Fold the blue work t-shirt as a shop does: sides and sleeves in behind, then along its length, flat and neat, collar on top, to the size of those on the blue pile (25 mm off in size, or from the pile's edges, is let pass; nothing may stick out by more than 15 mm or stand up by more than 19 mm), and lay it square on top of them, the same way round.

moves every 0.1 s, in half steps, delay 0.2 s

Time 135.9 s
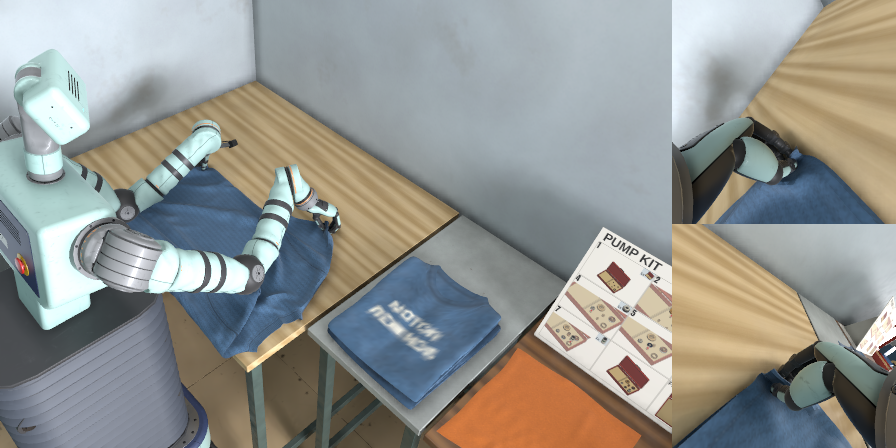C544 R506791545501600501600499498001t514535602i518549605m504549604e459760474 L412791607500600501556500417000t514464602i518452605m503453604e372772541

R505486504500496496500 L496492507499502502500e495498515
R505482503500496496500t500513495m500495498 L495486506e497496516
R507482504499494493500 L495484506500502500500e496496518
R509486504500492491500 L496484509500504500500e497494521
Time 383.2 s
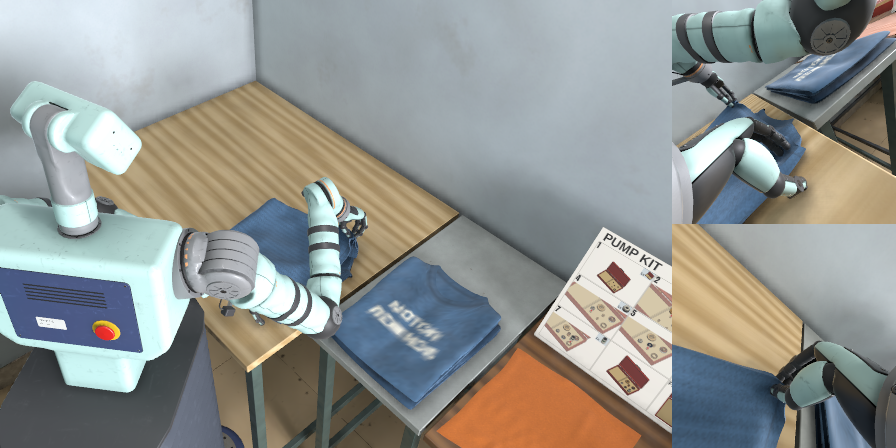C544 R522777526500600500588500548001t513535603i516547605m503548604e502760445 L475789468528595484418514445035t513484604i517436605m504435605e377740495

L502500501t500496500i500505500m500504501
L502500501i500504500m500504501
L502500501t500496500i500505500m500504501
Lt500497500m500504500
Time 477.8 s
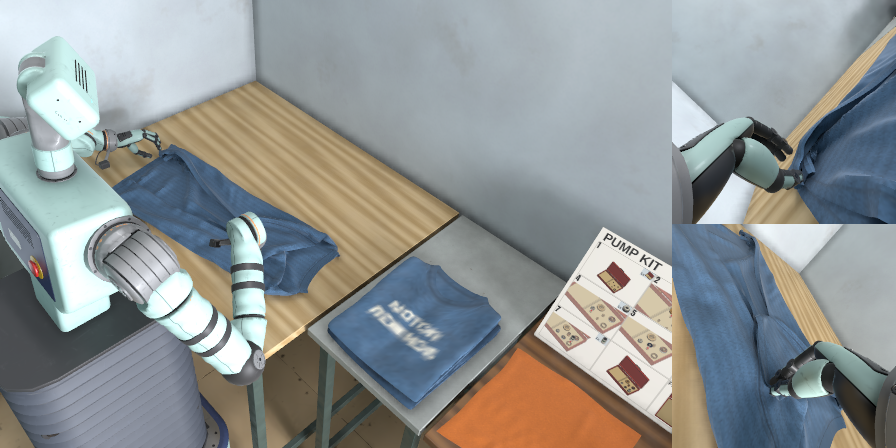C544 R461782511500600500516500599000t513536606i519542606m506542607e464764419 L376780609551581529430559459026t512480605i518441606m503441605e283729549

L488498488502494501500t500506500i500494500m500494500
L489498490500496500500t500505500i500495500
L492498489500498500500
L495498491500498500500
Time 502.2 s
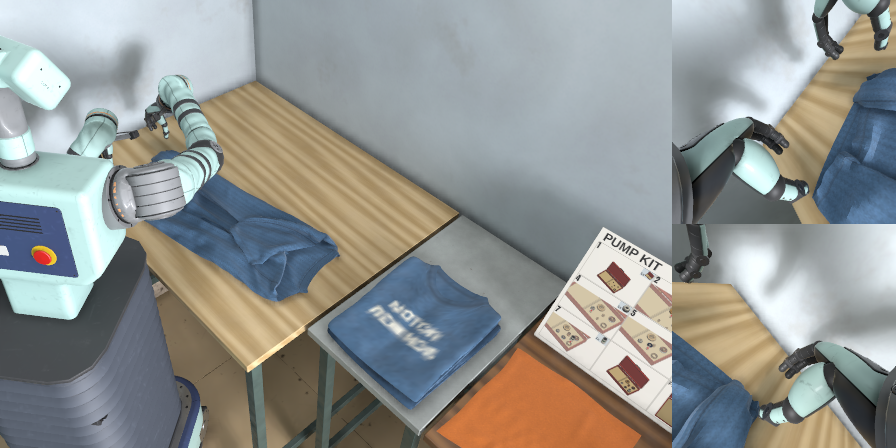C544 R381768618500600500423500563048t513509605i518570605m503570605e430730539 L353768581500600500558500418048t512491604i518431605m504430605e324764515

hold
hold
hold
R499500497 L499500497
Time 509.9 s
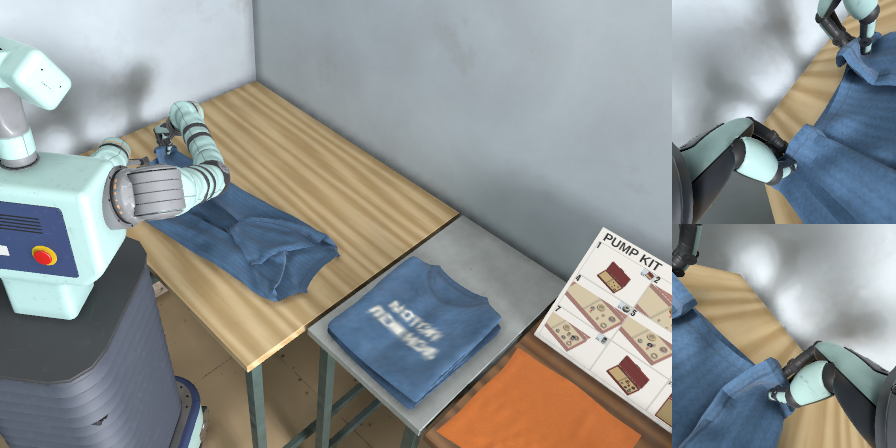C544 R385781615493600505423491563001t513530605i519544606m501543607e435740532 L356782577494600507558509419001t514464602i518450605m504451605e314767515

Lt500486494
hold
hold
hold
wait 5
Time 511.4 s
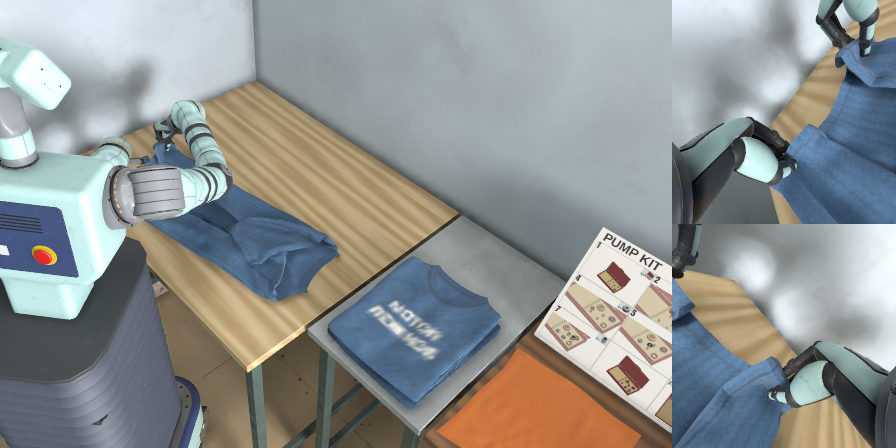C544 R384779615489599509424486563001t513530605i519544606m501543607e436741531 L356779578491599511557514419001t515464602i519450606m503451605e315766516

R501462498514502516500 L498464499517502511500
R500464500514502516500 L497464501517502511500
R500468500512502512500 L498468499515502510500
R498472499510500512500 L498472499513502509500
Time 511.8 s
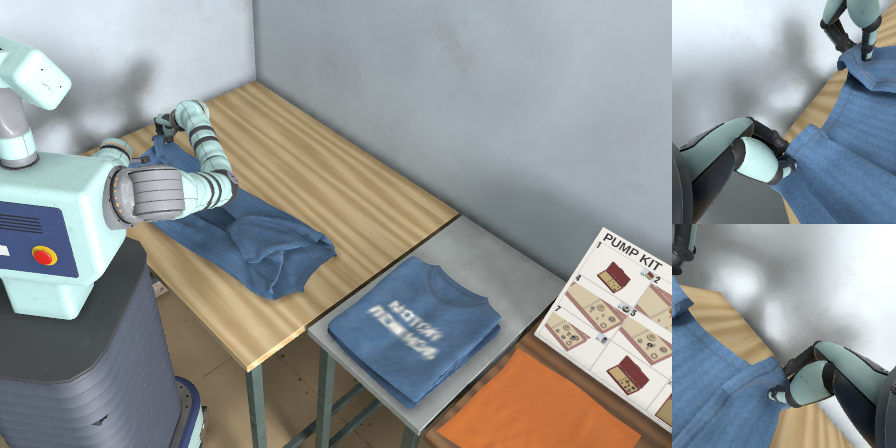C544 R384770616477595520428470562001t513530605i519544606m501543607e441744527 L356771579483595525554530421001t515464602i519450606m503451605e314765518

R498478499507500508500 L498480499508502506500
R499486497505502504500 L498486499505500504500e505500498
R499494497503500504500
L499496497502500501500
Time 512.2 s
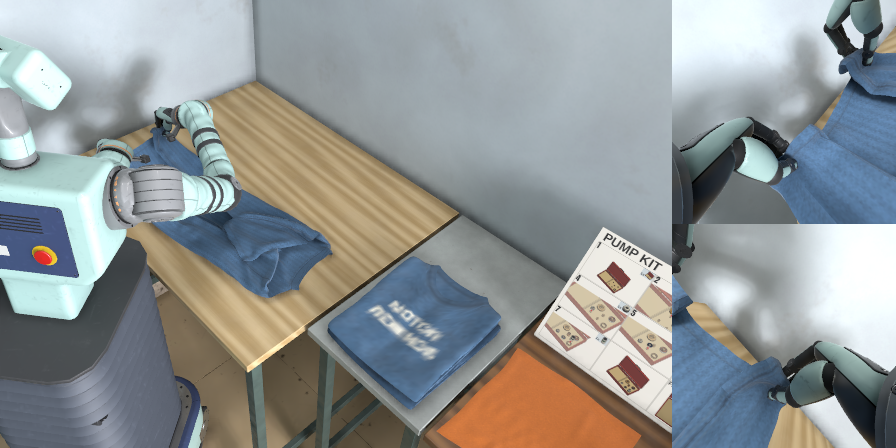C544 R384766616471592526430461560001t513530605i519544606m501543607e442745526 L356766579478592533551539423001t515464602i519450606m503451605e314765519

hold
hold
hold
hold
R496496498
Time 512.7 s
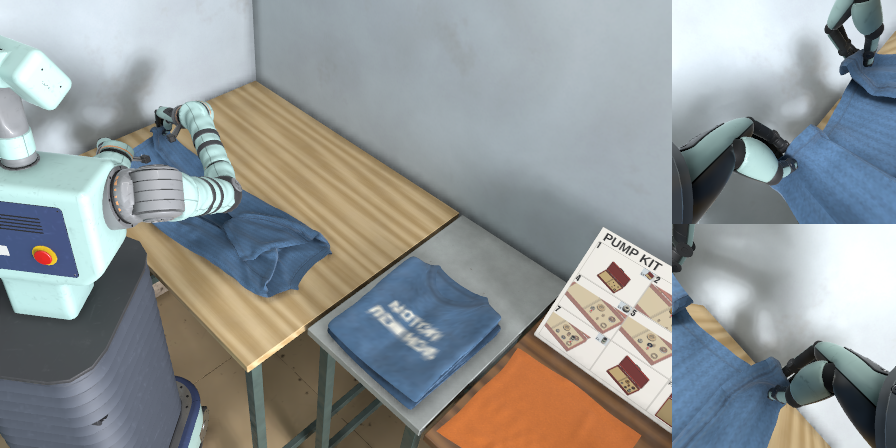C544 R384765616469591527431459560001t513530605i519544606m501543607e442746526 L356766579477591534550541424001t515464602i519450606m503451605e315765518

hold
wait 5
R499494497 L498494499
R500492500502502501500
R500490500 L499490502502500501500
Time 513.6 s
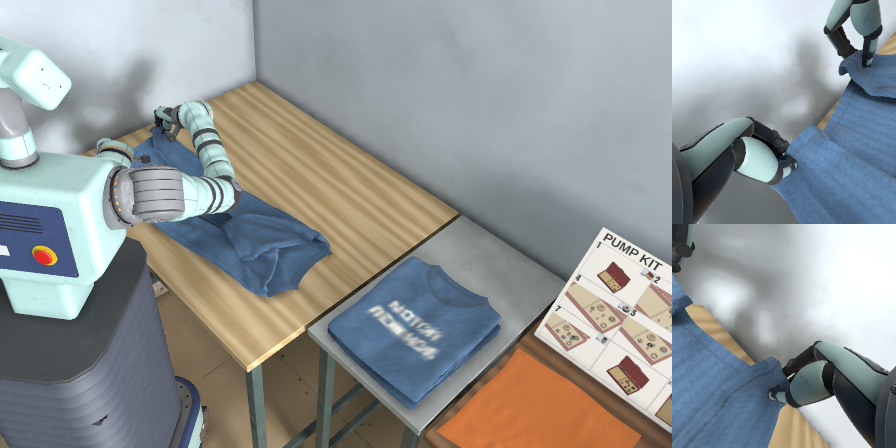C544 R384765616469591527431459560001t513530605i519544606m501543607e442746526 L355765579477591534550541424001t515464602i519450606m503451605e315765518

R498486499503500504500 L498486504504500502500
R499482502505500504500 L498482504505502503500
R500480504505500504500 L498480504505502503500
R499476506505502504500 L497478505505500503500
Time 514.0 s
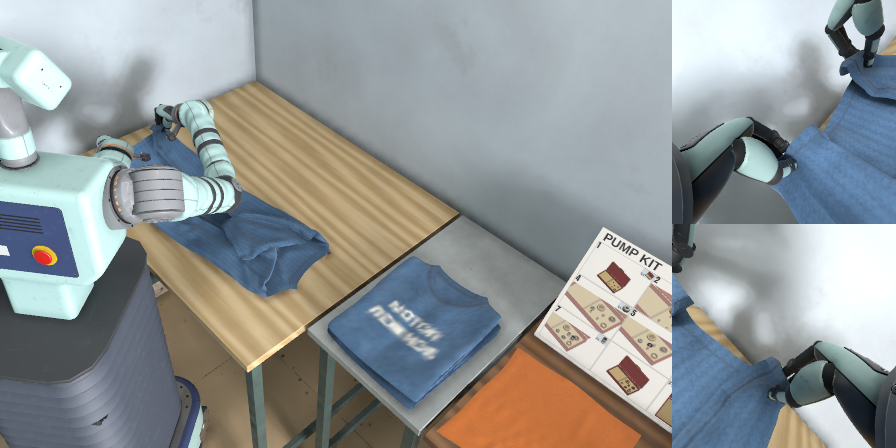C544 R384763617468590528432457560001t513530605i519544606m501543607e442746526 L355764580476590536550543425001t515464602i519450606m503451605e315765519

R499474506506502505500 L496474507506500505500
R499472506507502508500 L496470509508502506500
R498468508507502508500 L495468511511502505500
R497466510507502508500 L496466513511502505500
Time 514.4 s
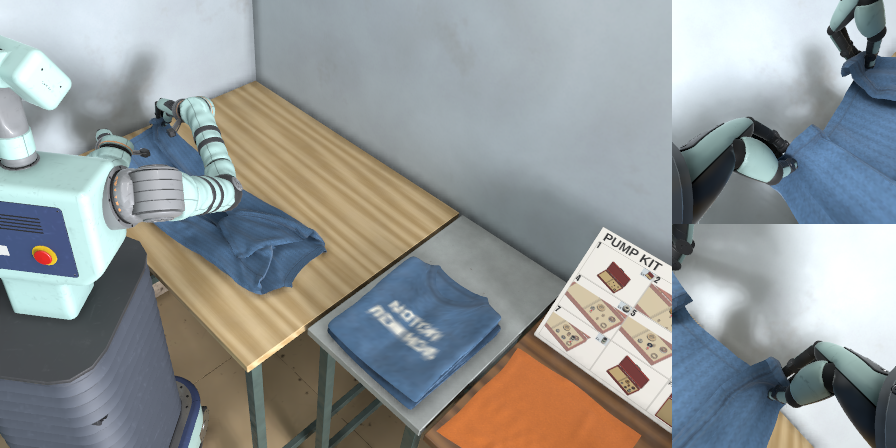C544 R384758619464587533435451559001t513530605i519544606m501543607e442745526 L355758582474587541547549426001t515464602i519450606m503451605e315763522

R499466511509502509500 L496464513510502507500
R498464513509502509500 L495464515510500507500
R497462514509502509500 L496462518513502506500
R499462515509502509500 L495462520511502505500e488476534
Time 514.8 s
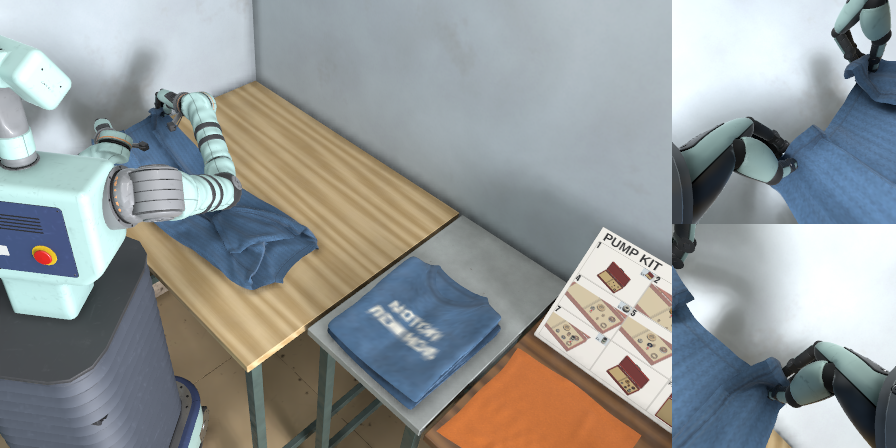C544 R384752622459583538439444557001t513530605i519544606m501543607e441745527 L354751585470583547544555429001t515464602i519450606m503451605e314761526

R498462517509502509500 L493462519509502504500
R497460519507502508500 L492462521509502504500
R495460520506502505500 L493460523509502504500
R495460520506502505500 L492460525509502504500
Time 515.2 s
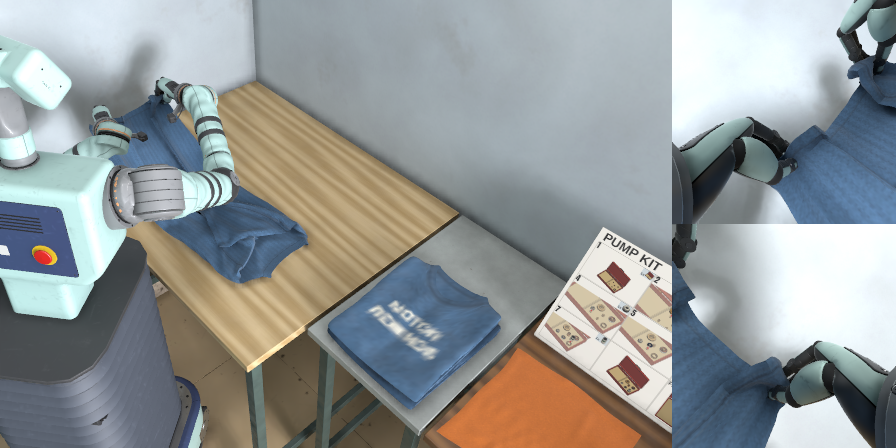C544 R384744626455578544444437554001t513530605i519544606m501543607e440743529 L353743591468578553541562433001t515464602i519450606m503451605e312756532

R496460522506502505500 L491462527507502504500
R496462522506504505500 L491462527507502504500
R496464522506504505500 L491464527507502504500
R495466524506502505500 L491466527507502504500
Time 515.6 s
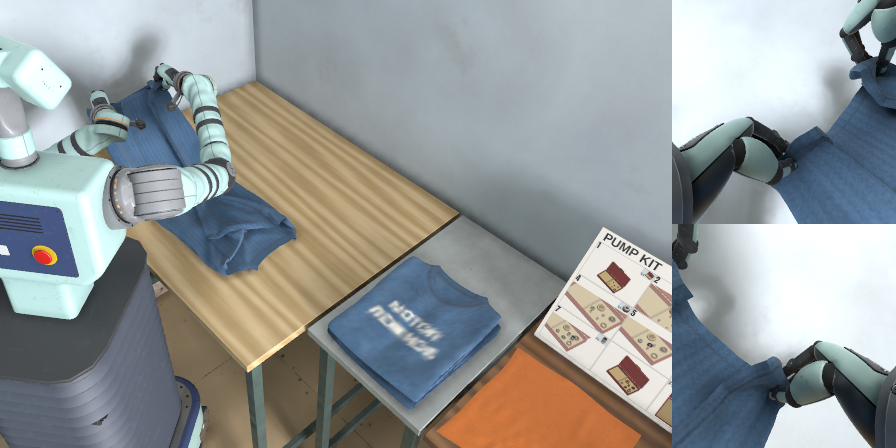C544 R383734633452573548448432552001t513530605i519544606m501542606e437737534 L351734598466573559537568437001t515464602i519450606m503451605e310750540

R493468523506502505500 L491468527507502504500
R494470522505502504500 L489472526505504503500
R494472522504504502500 L490476524504504502500
R494476522504504502500 L490476524
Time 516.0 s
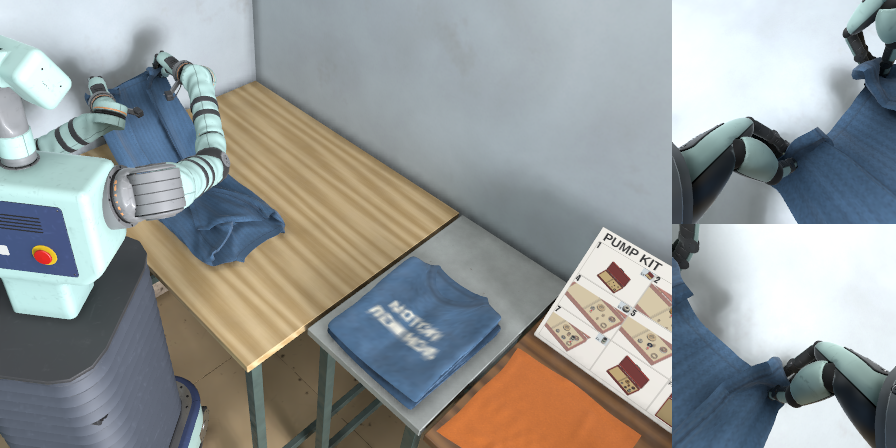C544 R382728639449569551451428549000t513531605i519544606m501541606e433732538 L350728605465570563534572440001t515464602i519450606m503451605e307744545

R494478522 L490478524502502501500
R493480519502502501500 L491482522504504502500
R492482516502504501500 L491484518
R495484515 L492484516
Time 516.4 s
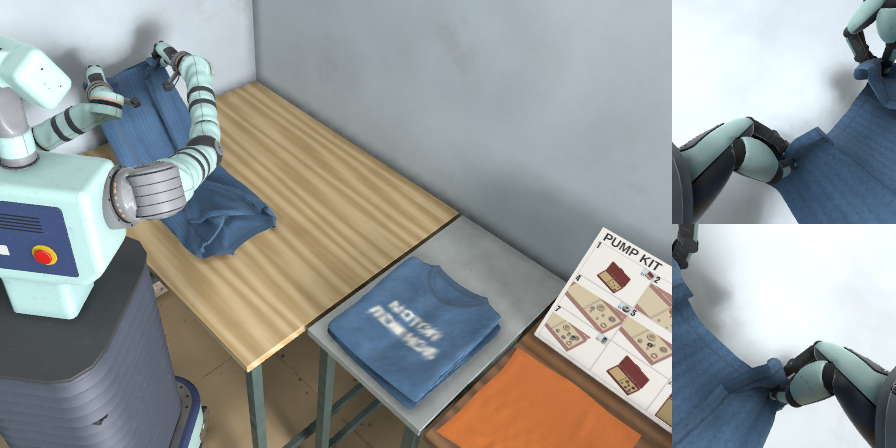C544 R381724644449568553453427549000t513531605i519544606m501541606e428726541 L348724611465568565532573440001t515464602i519450606m503451605e304739549

R496486512502502501500 L493488514
R496488509 L495490511502502501500
R496490505 L496490507
R497492501 L497492505
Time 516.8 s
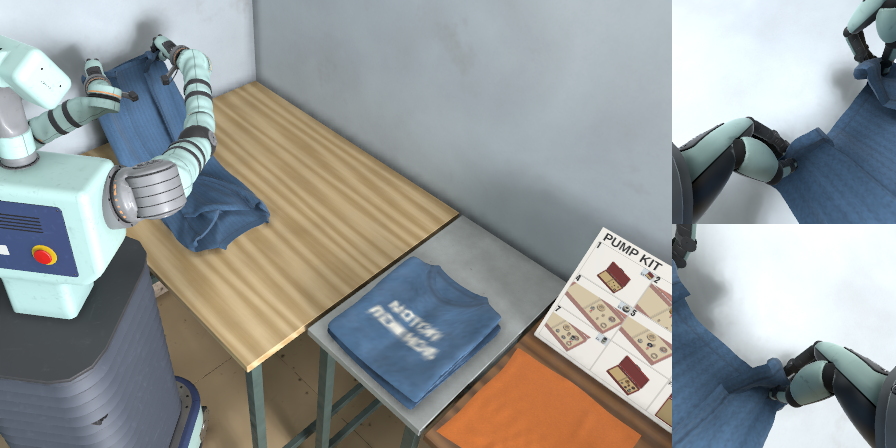C544 R380722648450567555454426549000t513531605i519544606m501541606e426722543 L346722614465568565532574440001t515464602i519450606m503451605e303736550

R500494500
L498496499
R500494496
hold
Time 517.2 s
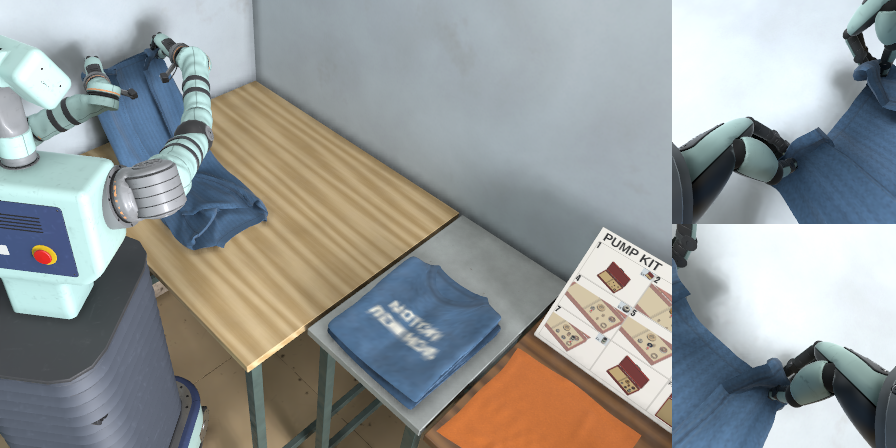C544 R379721649450567555454426549000t513531605i519544606m501541606e424719544 L346721616466567566531574441001t515464602i519450606m503451605e301735551

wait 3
R501496494
R502496492
hold
hold
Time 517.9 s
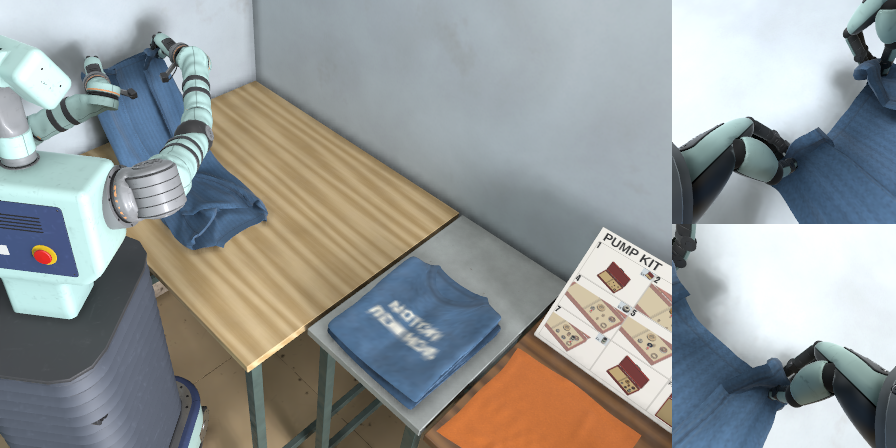C544 R379721649450567555454426549000t513531605i519544606m501541606e424719544 L346721616466567566531574441001t515464602i519450606m503451605e301735551

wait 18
B499498500
B493492500
B484483500
B476473500
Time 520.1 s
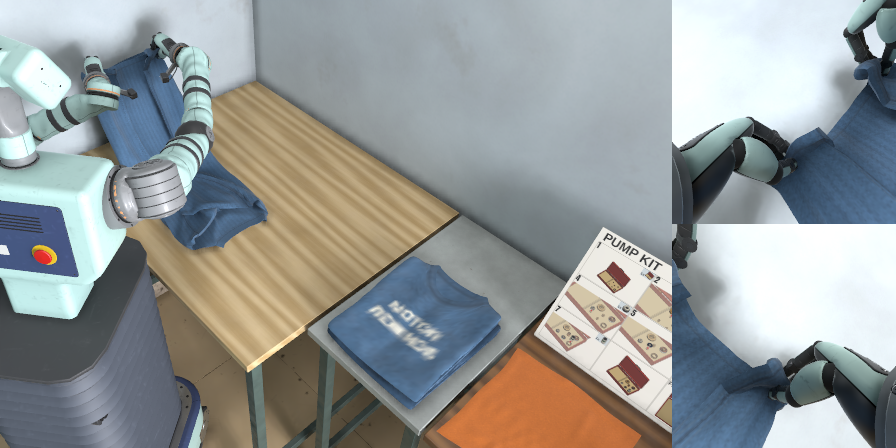C544 R380721649450567555454426549000t513531605i519544606m501541606e426719542 L346721616466567565531574440001t515463602i519450606m503451605e303735549

B469465500
B464459500
B461456500
B461456500
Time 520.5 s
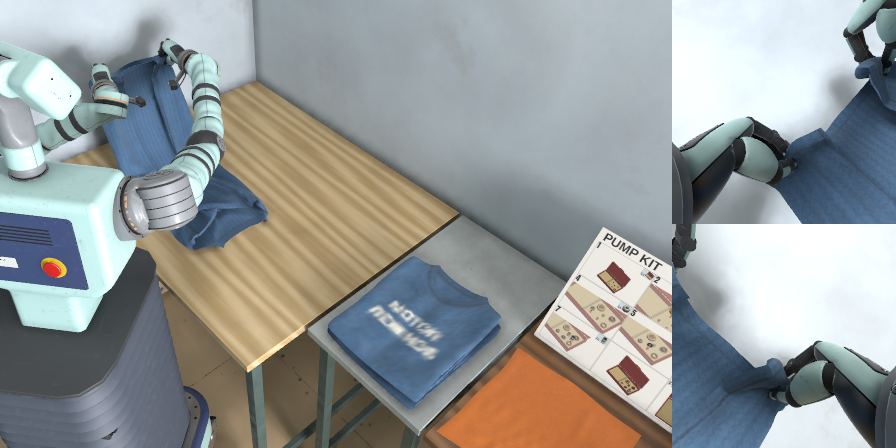C544 R392721635450567555454426549000t513531605i519544606m501541606e439720527 L358721602466567566531574441001t515463602i519450606m503451605e316735535

B464459500
L496500503 B467463500
B473470500
B482479500
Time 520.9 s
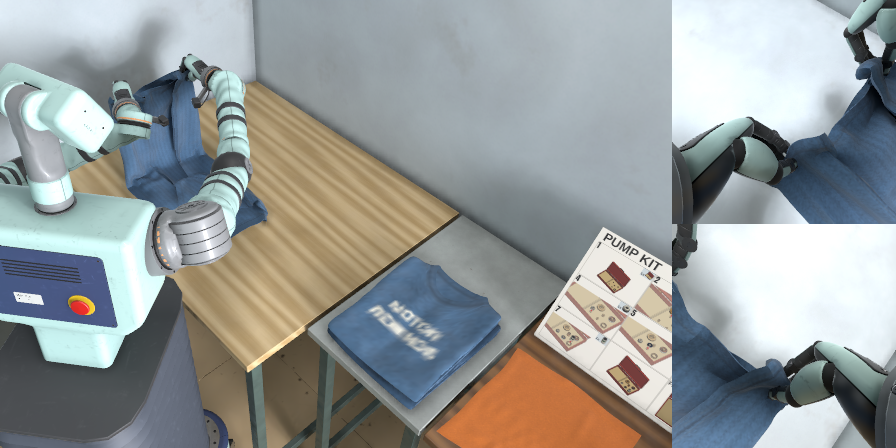C544 R407720618450567555455426549000t513531605i519544606m501541606e452719513 L374721585465567566531574441001t515463602i519450606m503451605e329735520

R493498501 B491489500
hold
hold
hold
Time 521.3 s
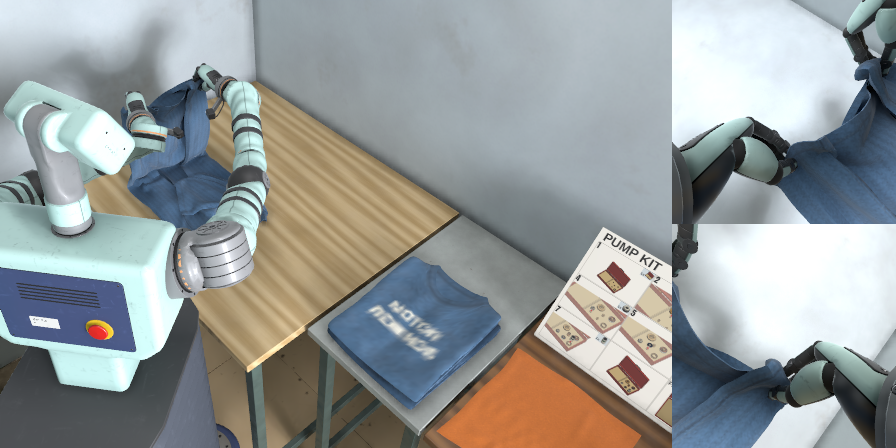C544 R417720608450567555455425549000t513531605i519544606m501541606e460719504 L383720574465567566531574441001t515463602i519450606m503451605e337735511

hold
hold
hold
hold
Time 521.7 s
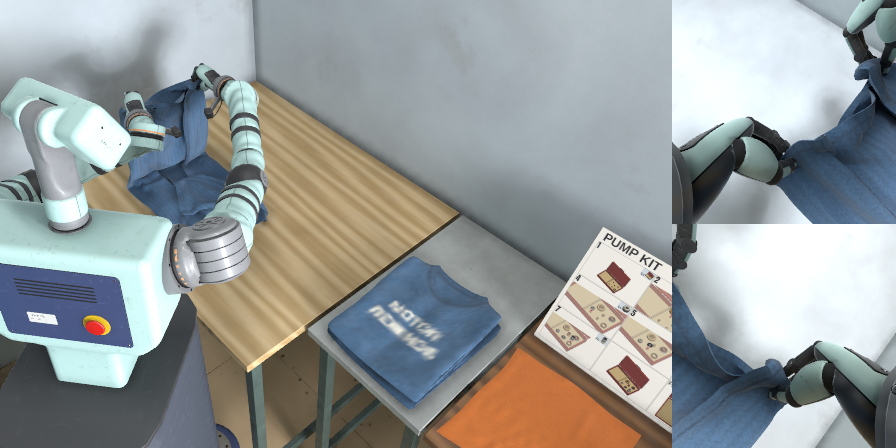C544 R415721609450567555454426549000t513531605i519544606m501541606e461719504 L382721576466567566531574441001t515463602i519450606m503451605e337735511

hold
hold
hold
R502498492 L501498494
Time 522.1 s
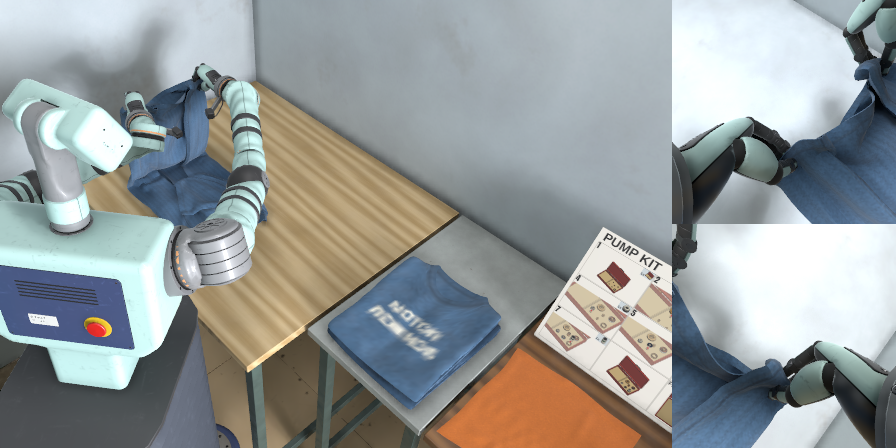C544 R415721609450567555454426549000t513531605i519544606m501541606e460719504 L382721575466567566531574441001t515463602i519450606m503451605e338735511

R505500489 L504502491
R508506488 L507506490
R512512486498500499500 L510512489
R513516482 L514516485498500499500
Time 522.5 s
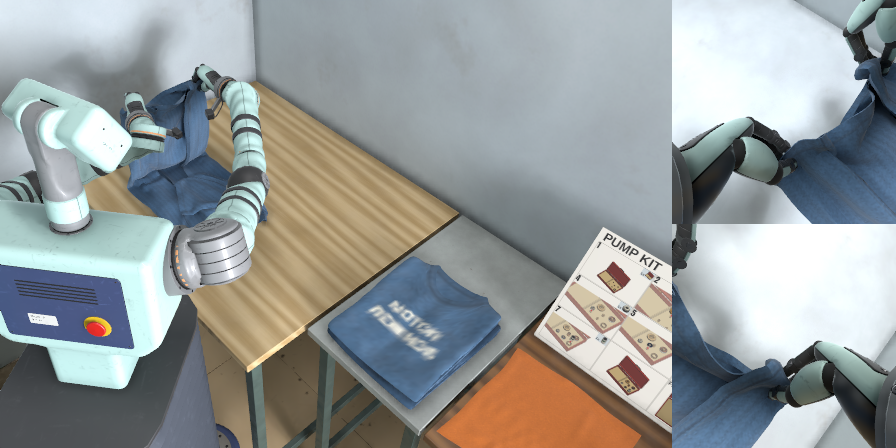C544 R416721608450567555454426549000t513531605i519544606m501541606e462721503 L382722575466567566531574441001t515463602i519450606m503451605e338736510

R517522479 L517520479
R520526477498500499500 L519526476498500499500
R522528473 L521530475
R526532470499500497500 L525532472498500499500
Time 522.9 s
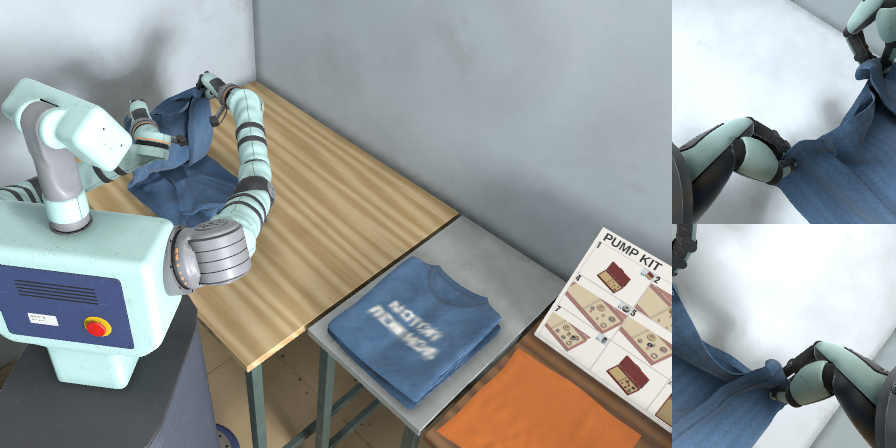C544 R419726606450568554454426550000t513531605i519544606m501541606e464726501 L385726572466568565532573440001t515463602i519450606m503451605e340739508

R527536469 L526536470496500498500
R530538466496498498500 L528538467496500498500e520520483
R531538464496498498500 L528540465496500498500
R531540464496500498500 L529540463496500498500
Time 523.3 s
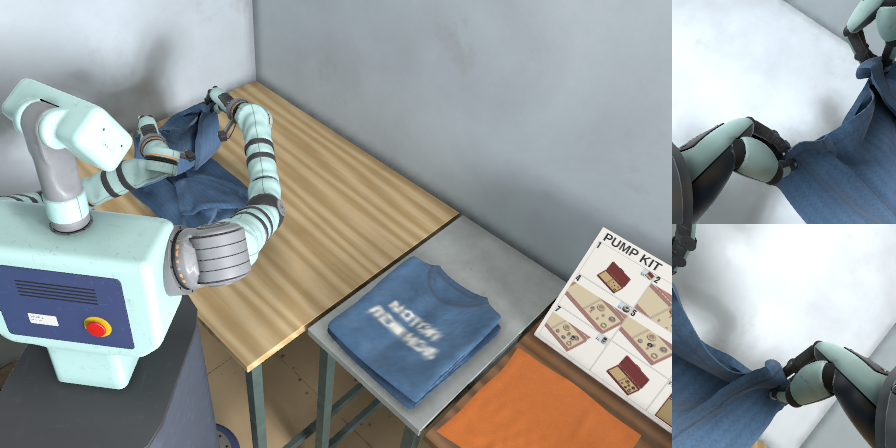C544 R426735599452569553453428551000t513531605i519544606m501541606e472737494 L391735565467570563532572438001t515463602i519450606m503451605e346746503

R532542462497500496500 L530540461496500498500
R533540460497498496500 L530540461496500498500
R532540462496498498500 L532542462496500498500
R529540463496500498500 L531542464495500497500
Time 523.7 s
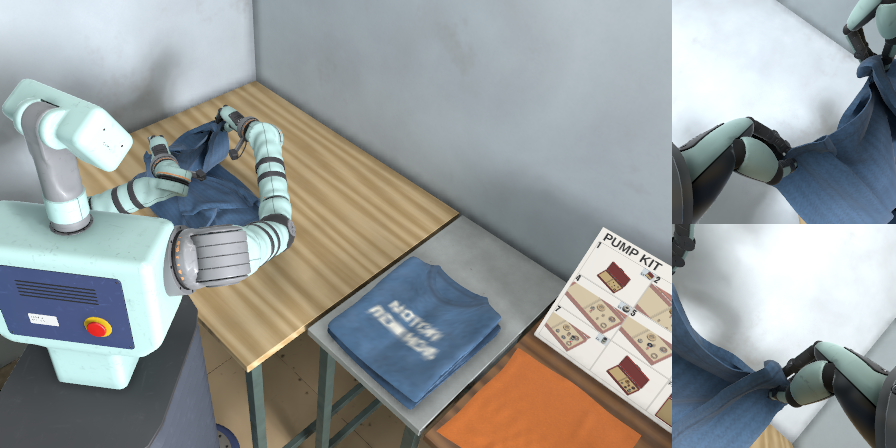C544 R433745591453572552451430553000t513531605i519544606m501541606e478745486 L398745557468572562533570436001t515463602i519450606m503451605e352752496

R531540464497500496500 L528540465495500496500
R528538467495500496500 L526538466495500496500e518512478
R526536470495500496500 L524536469495500497500e515508483
R522534473495500496500 L522534473495500497500e516506486
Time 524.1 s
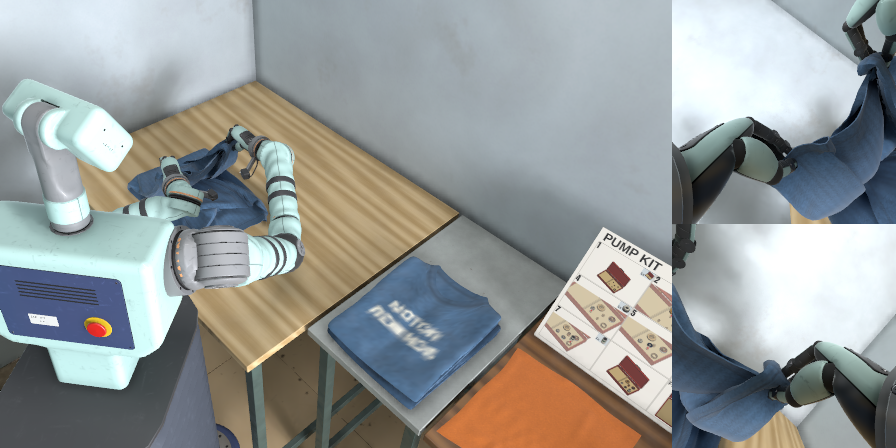C544 R440754584454574550450432554000t513531605i519544606m501541606e482750480 L405754551469574560535567435001t515464602i519450606m503451605e356755491

R521532475495500497500 L519532476495500497500e512502490
R518528478495498496500 L516528477495502497500e509500495
R514524480 L512524479e508498497
R512518486496500498500 L510518485496500498500e508498497
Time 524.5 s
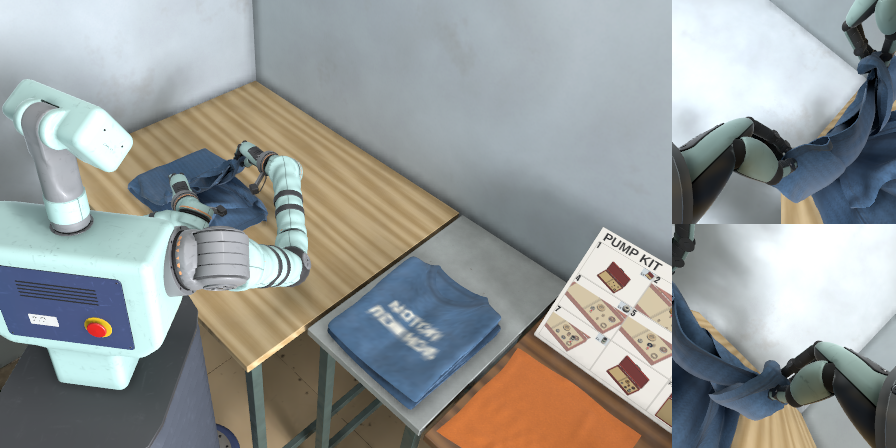C544 R446763577457577547448436557000t513531605i519544606m501541606e486754473 L411763544470577556536564432001t515464602i519450606m503451605e360757487

R508514488 L508514488e507498499
R504508491499500497500 L507510490e505498503
R503502495 L503504495499500497500e503496504
R500500496 Le501496503
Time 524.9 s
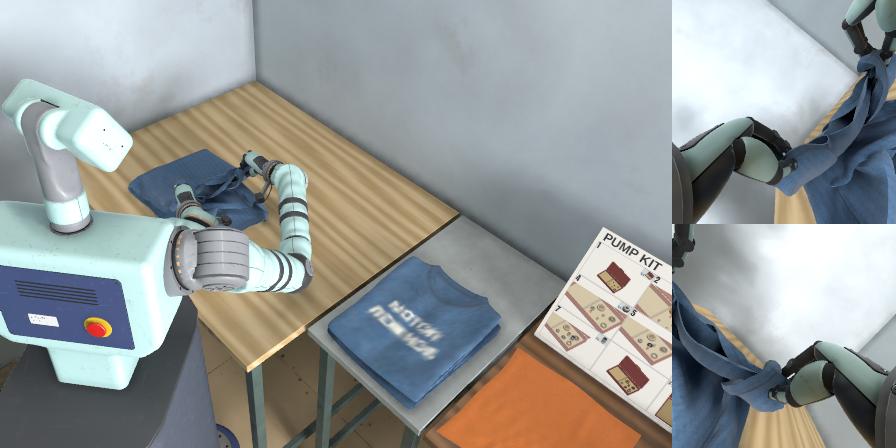C544 R449768575458578545447438558000t513531605i519544606m501541606e487755471 L414768541471578555536562430001t515464602i519450606m503451605e362757487

L496498498498500499500
hold
hold
L499496497
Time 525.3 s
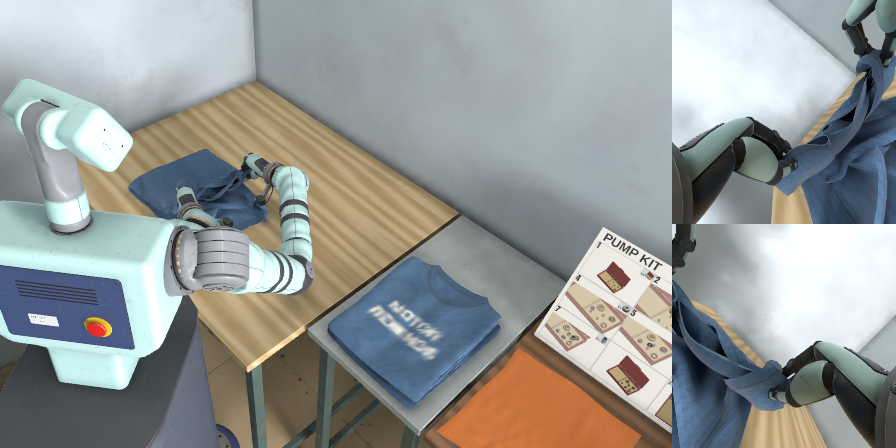C544 R450768574458579545447438558000t513531605i519544606m501541606e487755470 L414768541472579554537561430001t515464602i519450606m503451605e361756487

hold
R498496499
R497496501
hold
hold
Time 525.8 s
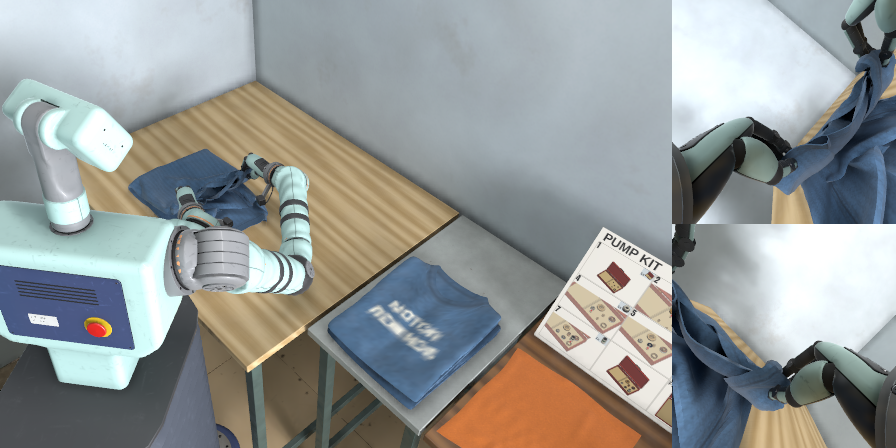C544 R450768574458579545447438558000t513531605i519544606m501541606e487755471 L414768540472579554537561430001t515464602i519450606m503451605e362757487

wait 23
R500498496 L500498496
R505500494 L502500492
R511502492500498500500 L506502487502502501500e502496505
R514504489 L508504484502504501500e502496505
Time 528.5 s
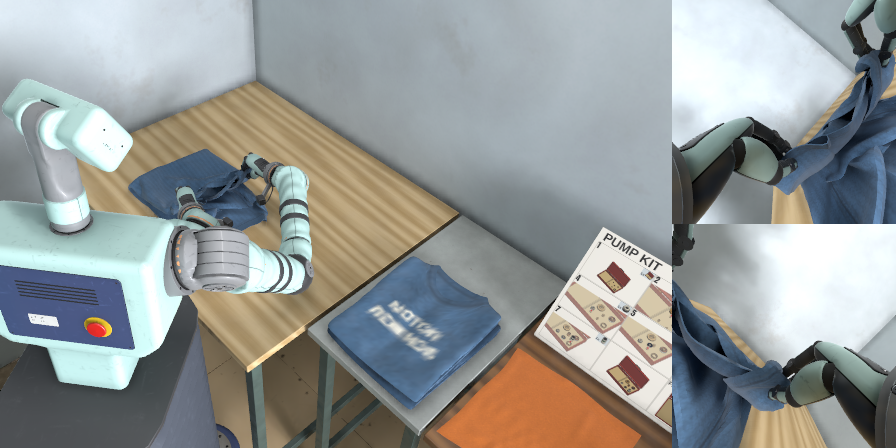C544 R450769574458579545447438558000t513531605i519544606m501541606e487755471 L414768540472579554537561430001t515464602i519450606m503451605e362757486

R518506486500498500500 L510508480500504500500e505500498
R521508484500496500500 L513510478
R524512483498496499500 L515514478498502499500
R522516482 L515516478
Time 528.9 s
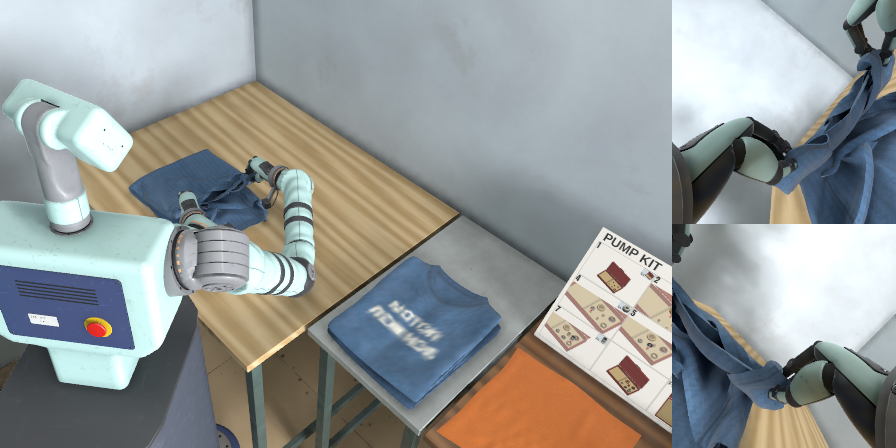C544 R454771572457579545446438557000t513531605i519544606m501541606e489756468 L417771537473579555535562429001t515464602i519450606m503451605e363757485

R518518482497500496500 L512518481498502499500
R514518485 L511518483496502498500
R512516486 L510516485
R511514487498500499500 L506514487498500499500
